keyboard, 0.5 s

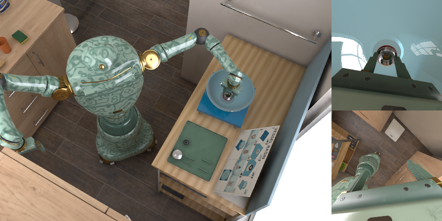R -604 1434 437, 0 100 0, -93 0 -37, 110. L 402 1666 878, 0 100 0, 79 0 -61, 47. Base. Camera 1808, 2 91 42, 100 -2 0

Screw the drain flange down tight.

L> d1 e55 x18
